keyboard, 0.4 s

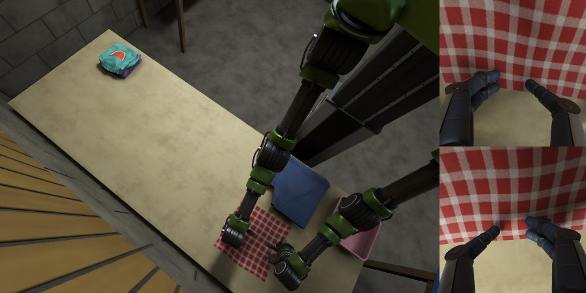R 162 1094 17, -1 100 -1, -58 -2 -82, 40, tips 0 -29 145, 12 28 146, -12 28 146. L 357 1094 -113, -1 100 -1, 53 2 85, 40, tips 0 29 145, 12 -28 147, -12 -28 147. Base. Camera 1113, 8 93 35, 100 -8 0

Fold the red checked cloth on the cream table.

R> f2 L> f1 i1
